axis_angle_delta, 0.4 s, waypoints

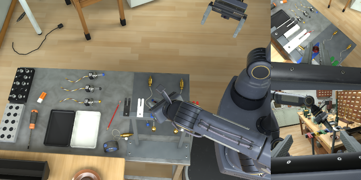R 277 -159 549, 25 97 -7, 97 -25 5, 110. L 451 121 420, 53 -43 -73, -62 -78 0, 14. Camera 370 551 1370, 15 -43 -89, -97 -24 -5

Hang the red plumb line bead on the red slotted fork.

right position: 0.0 0.0 0.0
left position: 0.2 -0.6 0.2; rotation: -0.45 -0.87 0.20 0.1; gripper: 0.0
